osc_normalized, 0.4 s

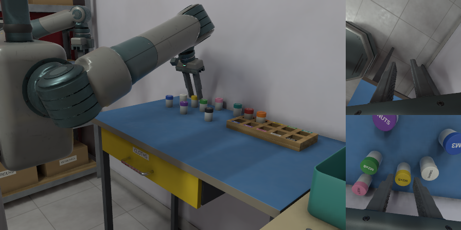R 764 80 833, 31 0 -95, -1 100 -1, 42. L 422 432 907, 0 0 -100, 77 64 0, 30. Base. Camera -170 -836 1155, 63 72 -30, 75 -66 1

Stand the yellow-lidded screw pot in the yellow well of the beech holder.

[-0.003, -0.002, -0.034, 0.000, 0.000, 0.000, 0.34, 0.000, 0.000, 0.000, 0.000, 0.000, 0.000, 0.53, 0.000, 0.000, 0.000]
